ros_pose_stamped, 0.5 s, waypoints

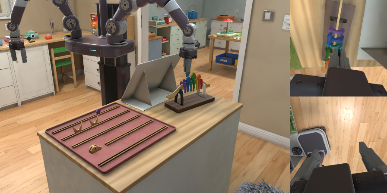R 322 -432 198, 0 0 -100, 0 -100 0, 94. L 28 647 214, 0 0 -100, -42 -91 0, 5. Base. Camera 1382 1152 650, -80 -46 -39, -50 87 0
right_pose: {position: {x: 0.3217, y: -0.4319, z: 0.1984}, orientation: {x: -1.000, y: 0.000, z: 0.001, w: 0.000}}
right_gripper: {position: 0.0940}
left_pose: {position: {x: 0.0279, y: 0.6465, z: 0.2143}, orientation: {x: 0.976, y: -0.216, z: -0.002, w: 0.000}}
left_gripper: {position: 0.0055}
base: {forward: 0.0000, left: 0.0000, turn_left: 0.000}

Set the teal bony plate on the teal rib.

right_pose: {position: {x: 0.3218, y: -0.4318, z: 0.1984}, orientation: {x: -1.000, y: 0.000, z: 0.001, w: 0.000}}
left_pose: {position: {x: 0.0280, y: 0.6460, z: 0.2033}, orientation: {x: 0.977, y: -0.212, z: -0.005, w: -0.002}}
left_gripper: {position: 0.0004}
base: {forward: -0.0001, left: 0.0000, turn_left: 0.000}
